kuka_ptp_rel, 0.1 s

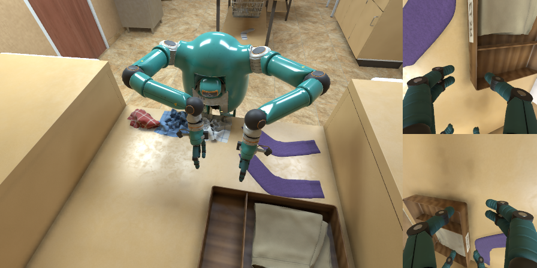R joints 112 36 -82 88 82 -73 -103, 558 34 140, 37 11 -92, -93 -2 -38, 57, tips 0 -38 146, 12 37 146, -12 37 147. L joints 102 67 -79 96 -92 73 48, 583 216 142, 32 -5 -95, 94 -7 32, 55, tips 0 37 145, 12 -36 147, -12 -36 147. Torso joints 459. Base. Camera 1015 179 878, -62 -17 -77, -21 98 -5

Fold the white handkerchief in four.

R: PTP_REL {A1 -0.63, A2 1.94, A3 0.46, A4 3.84, A5 1.29, A6 -0.79, A7 1.46}
R: GRIP(52.1)
R: SET_thumb({thumb_x 0.0, thumb_y 1.1, thumb_z 0.0})
R: SET_index({index_x 0.0, index_y -1.1, index_z 0.0})
R: SET_middle({middle_x 0.0, middle_y -1.1, middle_z 0.0})
L: PTP_REL {A1 0.29, A2 0.74, A3 -0.39, A4 3.79, A5 0.90, A6 0.54, A7 3.20}
L: GRIP(53.4)
L: SET_thumb({thumb_x 0.0, thumb_y 1.3, thumb_z 0.5})
